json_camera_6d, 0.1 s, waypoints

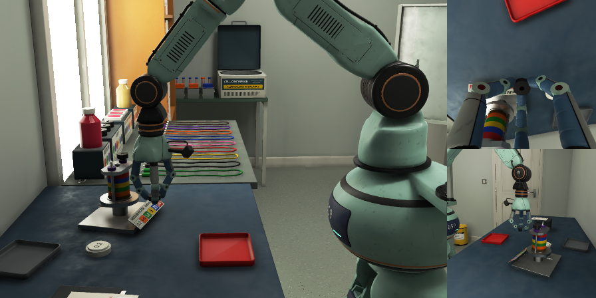R -165 109 1149, 0 96 27, -74 18 -65, 23, tips 0 -20 146, 17 10 147, -16 9 146. Base. Camera 516, 0 -96 -26
{"arm": {"position": [-0.165, 0.109, 1.149], "rotation": [0.671, 0.201, -0.713, -0.741, 0.184, -0.646], "gripper": 0.023, "thumb": [0.000, -0.020, 0.146], "index": [0.017, 0.010, 0.147], "middle": [-0.016, 0.009, 0.146]}, "base": [0.000, 0.000, 0.000]}

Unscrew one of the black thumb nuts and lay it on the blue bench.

{"arm": {"position": [-0.140, 0.182, 1.148], "rotation": [0.037, 0.264, -0.964, -0.999, 0.014, -0.035], "gripper": 0.009, "thumb": [0.000, -0.008, 0.140], "index": [0.000, -0.001, 0.137], "middle": [-0.002, 0.002, 0.138]}, "base": [0.001, 0.000, 0.000]}
